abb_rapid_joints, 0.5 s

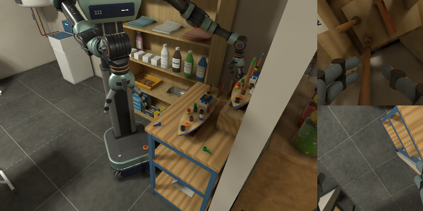R joints 46 -18 63 -13 -110 -82, 615 -88 350, 0 0 -100, 0 100 0, 126, tips 0 -75 146, 12 74 147, -12 74 147. L joints 11 53 40 50 -66 -38, 345 738 163, 0 13 -99, -100 0 0, 32, tips 0 25 146, 12 -24 147, -12 -24 147. Torso joints 929. Base. Camera 1173 -185 785, -73 30 -62, 39 92 0
T_ROB_R: MoveAbsJ [45.6,-17.6,63.5,-13.0,-109.9,-81.7], vmax, fine, tool0;
T_ROB_R: g_MoveTo 126.1;
T_ROB_R: Set_thumb [0.0,-74.9,145.6];
T_ROB_R: Set_index [11.5,73.7,146.7];
T_ROB_R: Set_middle [-11.5,73.7,146.7];
T_ROB_L: MoveAbsJ [11.1,53.3,39.9,50.0,-66.0,-38.3], vmax, fine, tool0;
T_ROB_L: g_MoveTo 31.6;
T_ROB_L: Set_thumb [0.0,25.0,145.7];
T_ROB_L: Set_index [11.5,-23.6,146.6];
T_ROB_L: Set_middle [-11.5,-23.8,147.0];
Set_torso [929.0];
Set_base [0.0,0.0,0.0];

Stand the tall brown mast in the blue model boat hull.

T_ROB_R: MoveAbsJ [45.6,-17.6,63.4,-13.0,-109.9,-81.7], vmax, fine, tool0;
T_ROB_R: Set_index [11.5,73.6,146.8];
T_ROB_R: Set_middle [-11.5,73.6,146.8];
T_ROB_L: MoveAbsJ [10.9,53.4,40.1,50.0,-65.9,-38.2], vmax, fine, tool0;
T_ROB_L: g_MoveTo 21.1;
T_ROB_L: Set_thumb [0.0,19.0,145.7];
T_ROB_L: Set_index [11.5,-18.6,146.6];
T_ROB_L: Set_middle [-11.5,-17.8,147.0];
